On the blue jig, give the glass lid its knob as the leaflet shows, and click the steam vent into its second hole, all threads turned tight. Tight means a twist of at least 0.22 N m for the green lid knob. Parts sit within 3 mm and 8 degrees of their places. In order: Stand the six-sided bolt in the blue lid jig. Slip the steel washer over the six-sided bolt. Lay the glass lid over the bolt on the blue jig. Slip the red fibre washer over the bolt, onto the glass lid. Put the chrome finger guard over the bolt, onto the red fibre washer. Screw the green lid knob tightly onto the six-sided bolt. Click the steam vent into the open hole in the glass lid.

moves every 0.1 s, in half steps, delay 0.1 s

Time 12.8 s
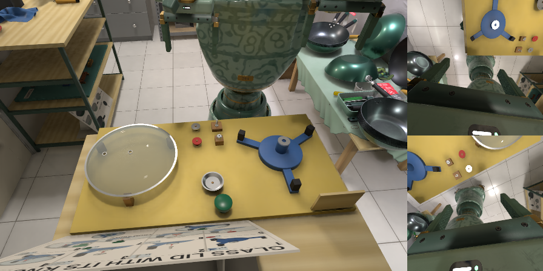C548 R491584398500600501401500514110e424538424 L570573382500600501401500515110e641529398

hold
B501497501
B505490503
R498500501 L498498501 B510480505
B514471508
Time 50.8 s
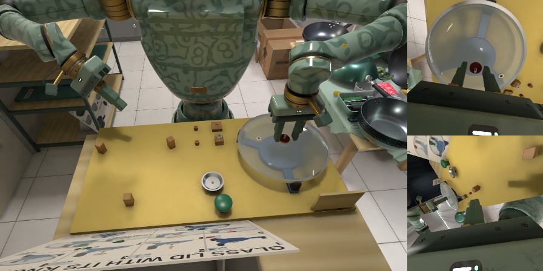C548 R446608371566571475434571525000e357571434 L550623356500600500400500492037e614559392

L463462483
L432480466502500500507
L413498456
L408508453500500500506
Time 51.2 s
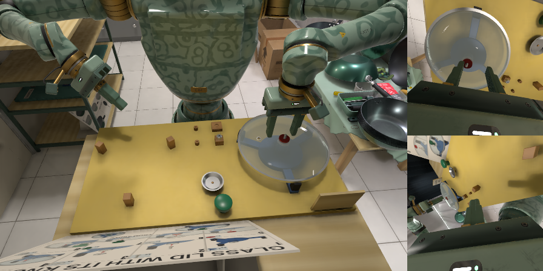C548 R446608371566571475434570525000e357571434 L543616353500600500400500492050e608554386

L408514453
L405514452499500502507
L405514452
L408518453498500500505
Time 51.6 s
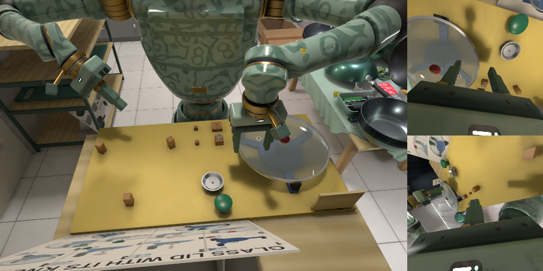C548 R446608371566571475434570525000e357571434 L523618343500600501400500492063e589554372

L415528456
L429540462
L455544476
L481540490
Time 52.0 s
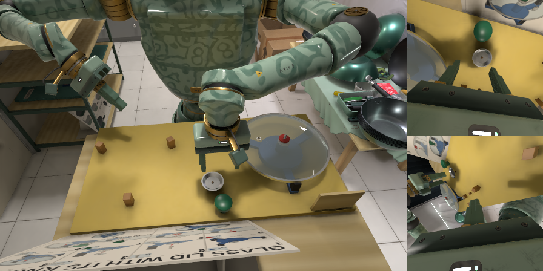C548 R446608371566571475434570525000e357571434 L505624334500600501400501492068e570558365

L498524499
hold
hold
hold
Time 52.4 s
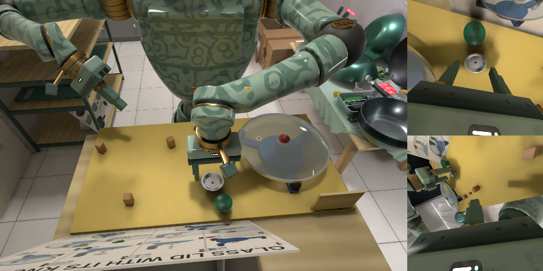C548 R446608371566571475434571525000e357571434 L502630332500600500400500492068e567562365

L500514500
L498528500
L499530502
L499524502
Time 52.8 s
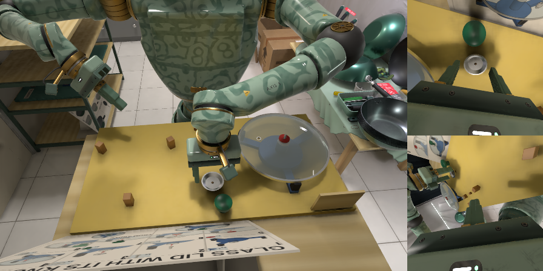C548 R446608371566571475434571525000e357571434 L502633332500600500400500492068e566564364

L500514502
hold
L500500500
L500500500500500500460
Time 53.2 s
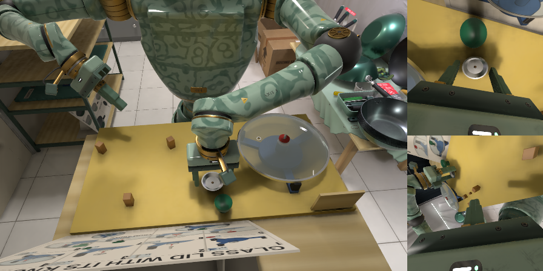C548 R446608371566571475434571525000e357571434 L502636332500600500400500492068e566566364

L500500500500500500460
L500500502500500500460
L500500502500500500490
L500500500500500500490
L500500500500500500490
hold
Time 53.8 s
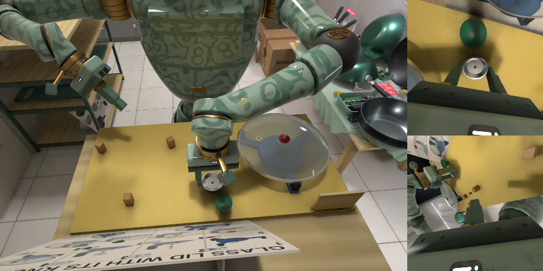C548 R446608371566571475434571525000e357571434 L502636332500600500400500492054e566566364

L500498502
L500494502
L502474501
L505450503
L524430513
L546424526
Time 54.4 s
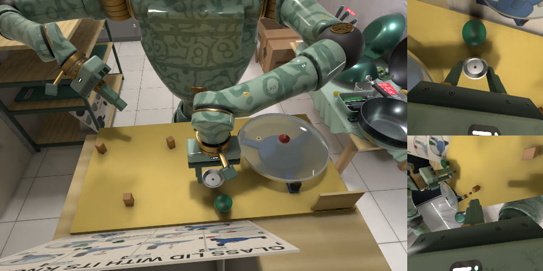C548 R446608371566571475434571525000e357571434 L502631333500600500400500492054e567563365

L571442538
L588464546
L597478550
L598480552
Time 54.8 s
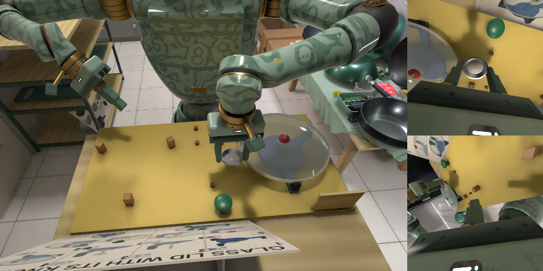C548 R446608371566571475434571525000e357571434 L516619339500600499400499492054e583554370

L598482552e595498557
L598482552e590504562
L595484550
L586488546
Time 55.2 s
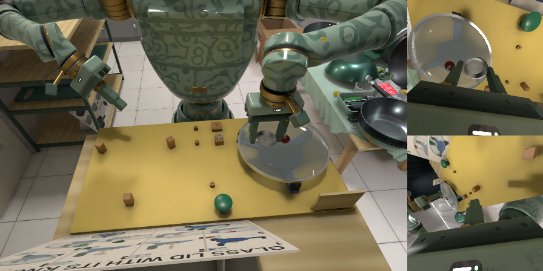C548 R446608371566571475434571525000e357571434 L537615350499600499400499492054e603554382

L560506532
L531524517
L510520506
hold
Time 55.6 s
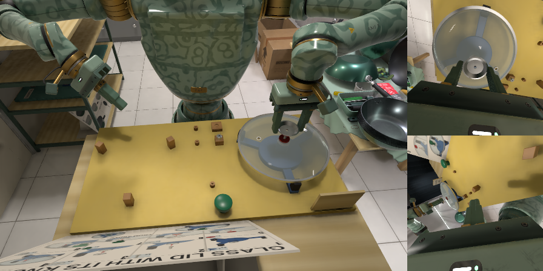C548 R446608371566571475434571525000e357571434 L550616356500600500400500492054e614556392

hold
hold
hold
L502502500
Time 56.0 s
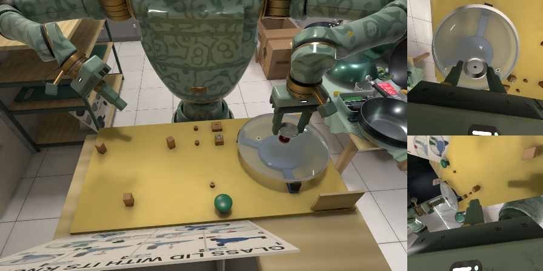C548 R446608371566571475434571525000e357571434 L550617356500600500400500492054e614556392

L502506501
L500508502
L500508502
L500508500
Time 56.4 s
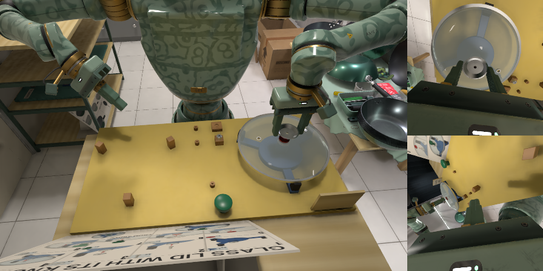C548 R446608371566571475434571525000e357571434 L550618356500600500400500492054e614557392

L500510500
L500510502
L500508500
L500508500
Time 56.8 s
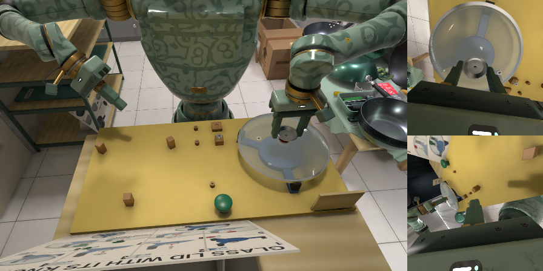C548 R446608371566571475434571525000e357571434 L550620357500600500400500492054e614558392

L500508500
L500510500
L502508500
L502504500
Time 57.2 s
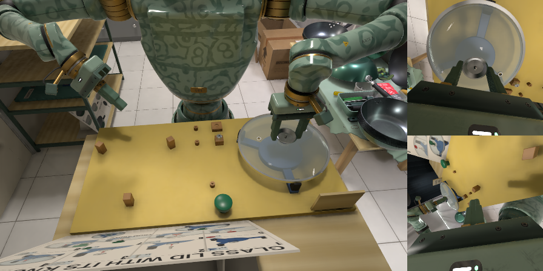C548 R446608371566571475434571525000e357571434 L550622357500600500400500492054e614559391

hold
hold
L500500500
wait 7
L500500500500500500510
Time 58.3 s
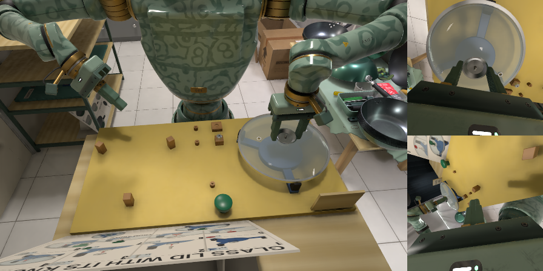C548 R446608371566571475434571525000e357571434 L550622357500600500400500492054e614559391

hold
L500502500
hold
L500498502
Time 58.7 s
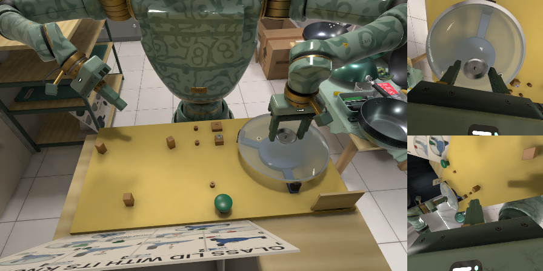C548 R446608371566571475434571525000e357571434 L550623356500600500400500492064e614559391

L500496502
L500488500
L500468500
L490454492
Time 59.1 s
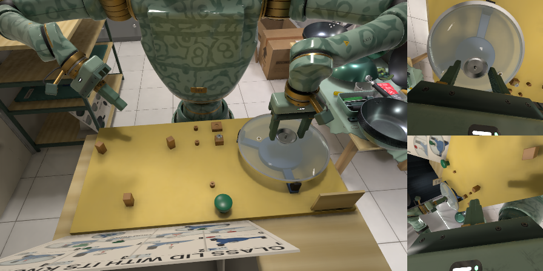C548 R446608371566571475434571525000e357571434 L550621356500600500400500492064e614559392

L463464466500502500500
L435484440500502500497
L422500427
L419506426498500500496
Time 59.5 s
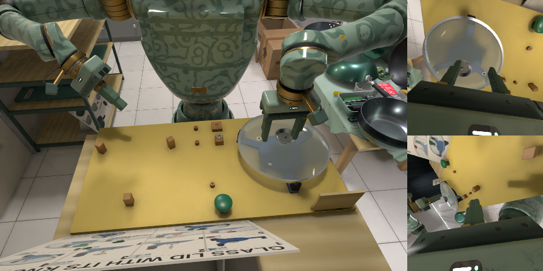C548 R446608371566571475434570525000e357571434 L541615347500600501400500493061e607554385

L422506427
L421506425
L419508424
L419510426498500500497
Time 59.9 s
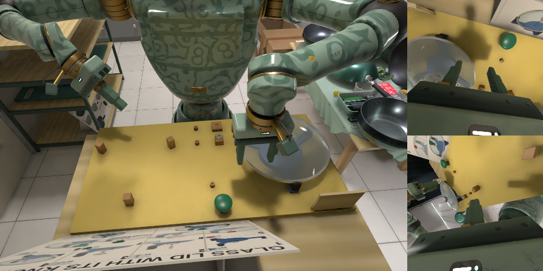C548 R446608371566571475434570525000e357571434 L524616332500600501400500493059e588555372

L427520432
L438532441
L462540464
L486538485
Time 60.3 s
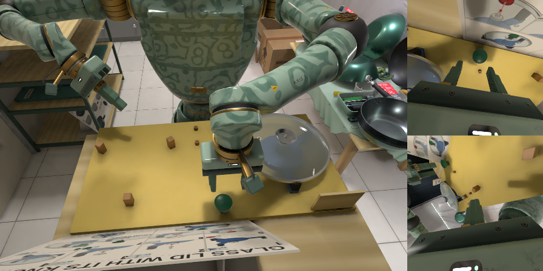C548 R446608371566571475434570525000e357571434 L509622318500600501400500493056e567559365

L499524494
L500508500
hold
hold
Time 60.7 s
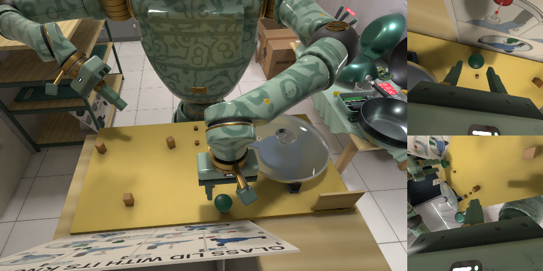C548 R446608371566571475434571525000e357571434 L508626317500600500400500493056e564563364

L498518499
L495538497
L495542497
L500534498
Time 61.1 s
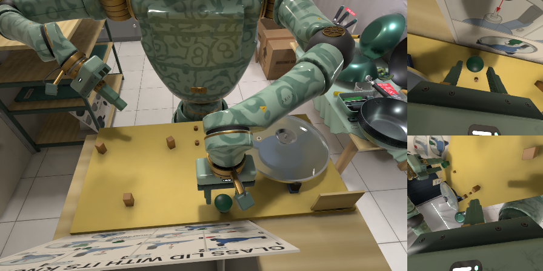C548 R446608371566571475434571525000e357571434 L507631317500600500400500493056e563565364

L500520502
L502508501500498500460
L500502502500498500460
L500500502500500500460
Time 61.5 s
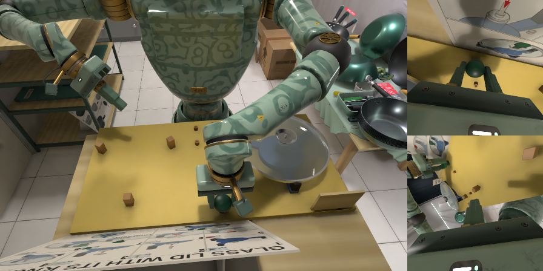C548 R446608371566571475434571525000e357571434 L507635317500600500400500492041e562568364

hold
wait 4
L500496500
L500476502
L503452503500498500500
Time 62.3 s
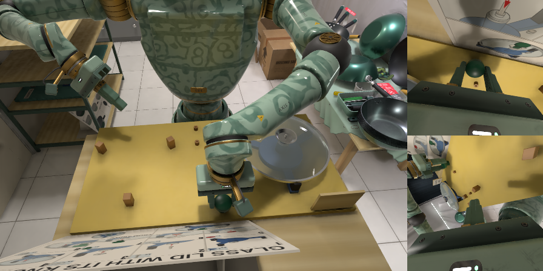C548 R446608371566571475434571525000e357571434 L507634317500600500400500492041e562568364

L514430513498490500500
L525420527500480502500
L547432546500468502500
L563454560502462500500
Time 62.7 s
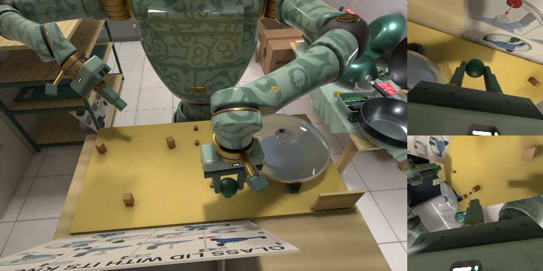C548 R446608371566571475434571525000e357571434 L511620320499600499402499482041e568560365

L571470569502460500500
L573478570502458500500
L574482572502456500500
L576482572502458500500
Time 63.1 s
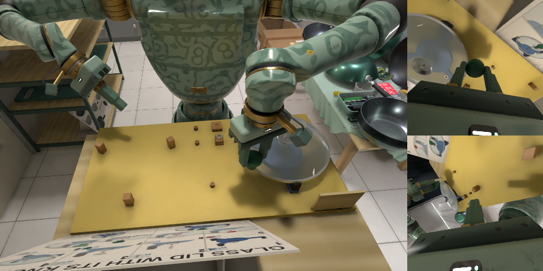C548 R446608371566571475434571525000e357571434 L526614334500600499411499453041e587551372

L576480572502458501500
L574482572502458501500
L571486571502464500500
L564490564502474500500
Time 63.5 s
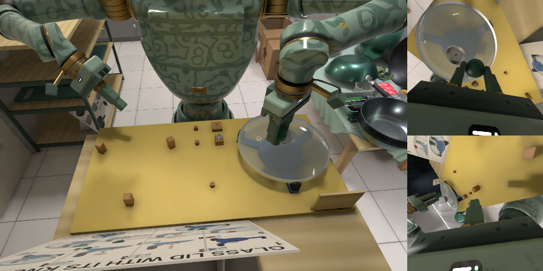C548 R446608371566571475434571525000e357571434 L542610349499600499430499429041e604547384

L542506543502486500500
L521522519
L508520506
L502506501500498500500
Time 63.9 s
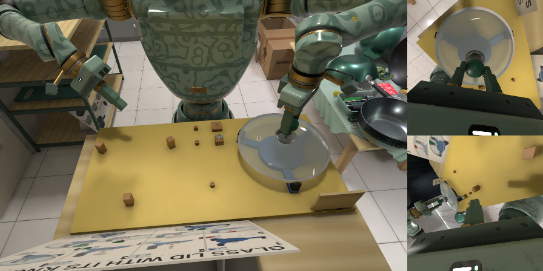C548 R446608371566571475434571525000e357571434 L550612356500600500436500423041e613548393

L500500502
hold
hold
L500502500
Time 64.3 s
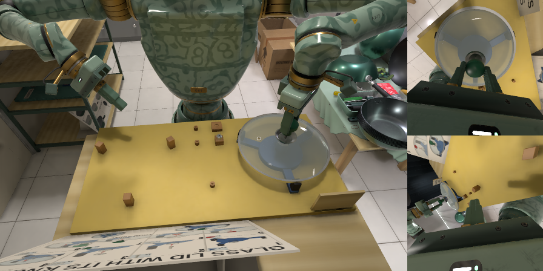C548 R446608371566571475434571525000e357571434 L550612357499600500437500423041e614548393

L502504501
L502508501
L500510500
L500510500
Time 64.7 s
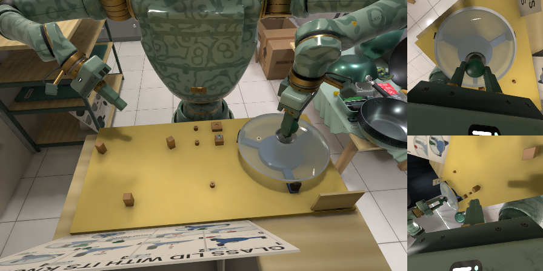C548 R446608371566571475434571525000e357571434 L551614357499600500437499423041e614549393

L500510502
L500510502
L500510500500500498500
hold
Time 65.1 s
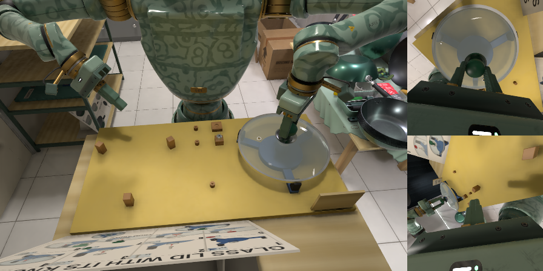C548 R446608371566571475434571525000e357571434 L550616357499600500437500423041e614550393

L500498500500500500500
hold
hold
hold
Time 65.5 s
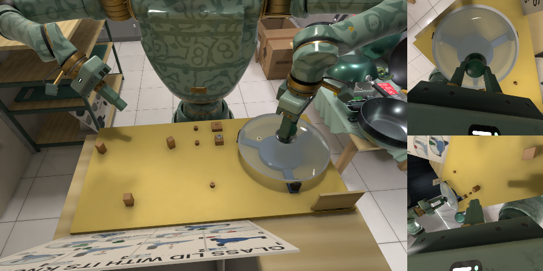C548 R446608371566571475434571525000e357571434 L550616357500600500437500423041e613550393

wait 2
R525502500 L502500500500532500500
R551508497 L502502500500568500500
R579512494 L502502500500590500500
R595514492 L502502500498602499500
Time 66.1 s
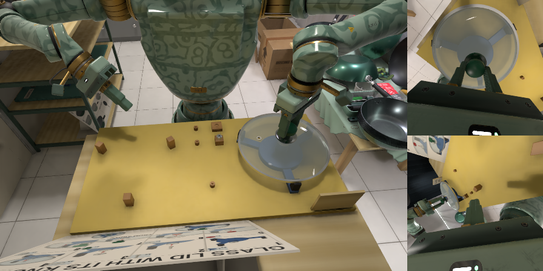C548 R451608371566571475434571525000e359574429 L550616357500600500420500440041e614552393

R605514492 L502502500498608499500
R606514494 L502502500500610498500
R606516494 L502502500500610498500
R606516494 L502502500500610500500
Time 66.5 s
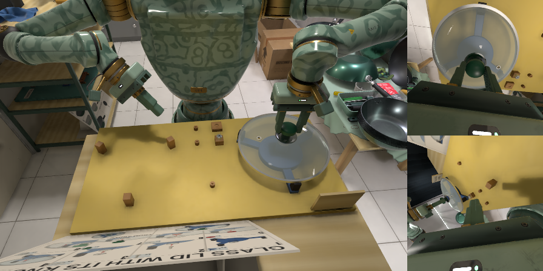C548 R473612369566571475434571525000e370582407 L550616357500600500401500513041e614556392

R605514492 L502502500500610500500
R605514492 L502502500500610498500
R606516494 L502502500500610498500
R606516494 L502502500500608498500
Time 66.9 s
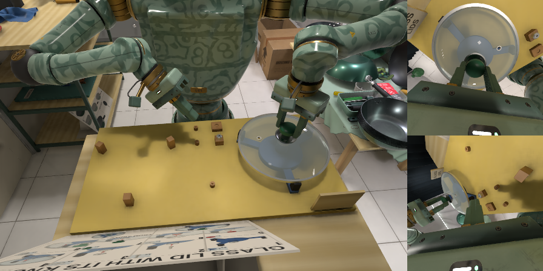C548 R496615367566571475434571525000e389589389 L550616357499600500442500581041e615560392

R605516492 L502502500500608498500
R603516492 L502502500500610498500
R587520494 L502502500500610498500
R569526495 L502502500500610498500
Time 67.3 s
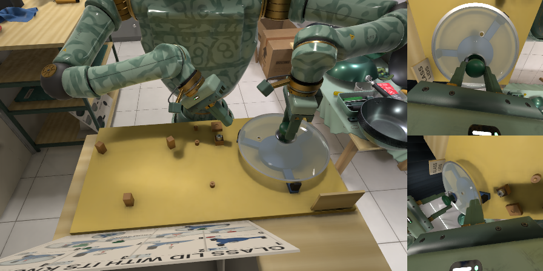C548 R518619366566571475434571525000e411592379 L550616357500600500518500598041e615564392

R540534496 L502502501500610498500
R518538498 L504502501500610498500
R504530499 L504502501500610498500
R500522500 L504502499500610498500
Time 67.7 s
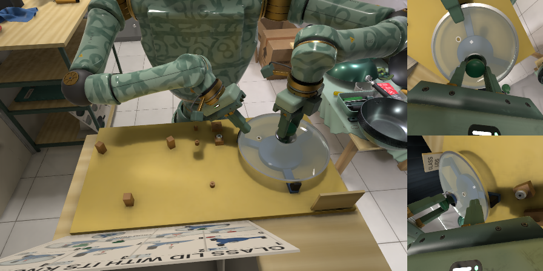C548 R529625365567570475434571525000e421596378 L550616357499600500584501554041e615569392

R498522500 L504502499500610498500
L504502499500608498500
R498522500503500505500 L504502499499610496500
L504502499499610496500
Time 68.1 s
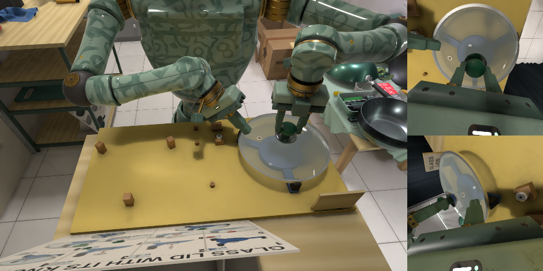C548 R529625365568569474435573524000e420597378 L550616357499600500597501477041e614573392

L504502499501610496500
L506502499501606498500
L506502499500588498500
L505502497500564498500
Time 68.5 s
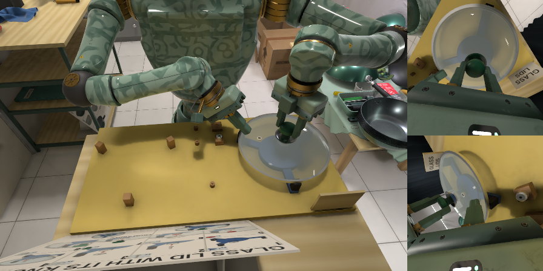C548 R529625365568569474435573523000e420597378 L550616357499600500551501414041e613578391

L503502497499534496500
L503502497499512496500
hold
hold
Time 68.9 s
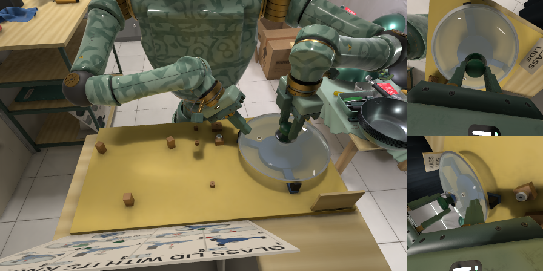C548 R529625365568569474435573523000e420597378 L550616357499600500523500403041e612580391

L502500500500500500500
hold
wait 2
L500500500500500500500
hold
